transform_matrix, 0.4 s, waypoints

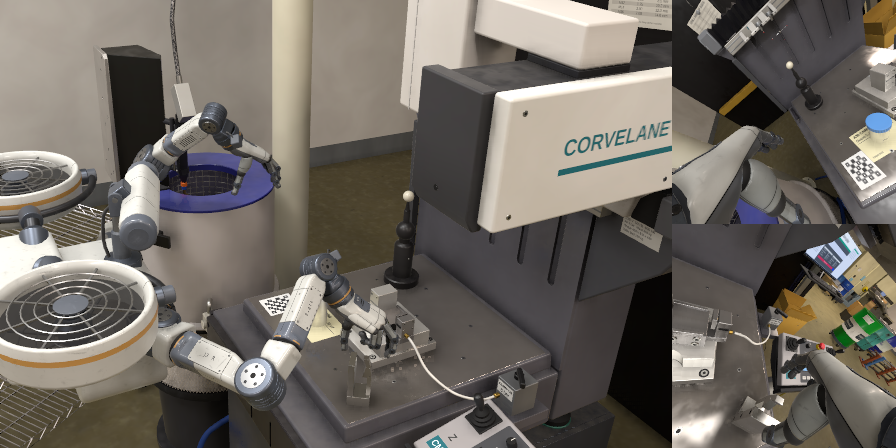R 455 -358 140, 2 -1 -100, 80 -60 2, 77, tips 15 1 125, 24 92 126, 6 92 125, -10 40 66, -21 39 59. L 431 170 303, 0 0 -100, -100 0 0, 96, tips 15 12 123, 21 -106 124, 4 -106 125, -13 -107 122, -28 -104 102. Camera -275 -1460 1118, 45 77 -46, 87 -49 4
right matrix: 0.603 0.797 0.015 0.455 0.798 -0.603 -0.006 -0.358 0.005 0.016 -1.000 0.140; gripper: 0.077; thumb: 0.015 0.001 0.125; index: 0.024 0.092 0.126; middle: 0.006 0.092 0.125; ring: -0.010 0.040 0.066; little: -0.021 0.039 0.059
left matrix: 0.000 -1.000 0.000 0.431 -1.000 0.000 -0.001 0.170 0.001 0.000 -1.000 0.303; gripper: 0.096; thumb: 0.015 0.012 0.123; index: 0.021 -0.106 0.124; middle: 0.004 -0.106 0.125; ring: -0.013 -0.107 0.122; little: -0.028 -0.104 0.102

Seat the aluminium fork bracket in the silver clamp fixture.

right matrix: 0.608 0.794 0.008 0.443 0.794 -0.608 0.002 -0.350 0.006 0.005 -1.000 0.090; middle: 0.006 0.092 0.126; little: -0.022 0.039 0.059
left matrix: 0.000 -1.000 0.000 0.431 -1.000 0.000 -0.001 0.170 0.001 0.000 -1.000 0.302
